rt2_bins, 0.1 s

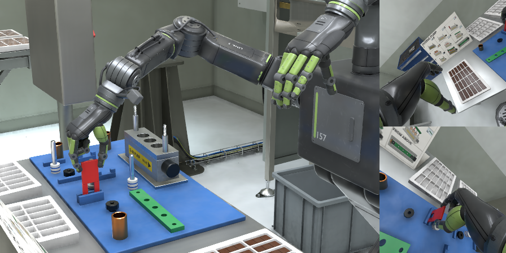R 617 -243 104, 0 -1 -100, 100 2 0, 22, tips 15 19 124, 15 68 125, 6 44 67, -10 40 59, -21 40 54. L 372 209 343, 0 0 -100, -100 0 0, 96, tips 15 12 123, 21 -106 124, 4 -106 125, -13 -107 122, -28 -104 102. Base. Camera 1031 991 625, -46 -83 -32, -87 49 -1

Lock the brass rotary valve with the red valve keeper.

0 128 128 133 128 128 128 235 128 128 128 128 128 128 128 128 128 128 128 128 128 129 127 128 128 128 128 128 128 0 128 128 128 128 128 128 128 128 128 128 128 128 128 128 128 128 128 128
